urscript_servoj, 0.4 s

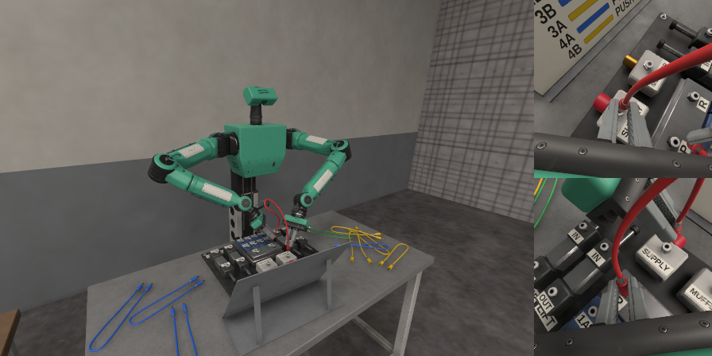R joints 83 60 -121 124 -143 24 -142, 489 -177 111, 38 54 -75, 81 -58 0, 13. L joints 89 6 -121 87 -118 23 -142, 592 -158 112, 26 -58 -77, -91 -41 -1, 13. Torso joints 786. Base. Camera 1347 -788 706, -79 53 -29, 56 83 1
servoj([1.4425, 1.0462, -2.1043, 2.1557, -2.5018, 0.4262, -2.4768]) # right
rq_move(226) # right
servoj([1.5526, 0.1001, -2.1178, 1.5268, -2.0509, 0.3963, -2.4773]) # left
rq_move(226) # left
set_torso([0.786])
set_base([0.000, 0.000, 0.0000])

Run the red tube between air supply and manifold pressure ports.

servoj([1.3744, 1.0708, -2.0521, 2.1509, -2.5847, 0.3880, -2.4465]) # right
rq_move(255) # right
servoj([1.5442, 0.0986, -2.1184, 1.5218, -2.0592, 0.3952, -2.4758]) # left
rq_move(255) # left
set_base([0.000, 0.000, 0.0004])
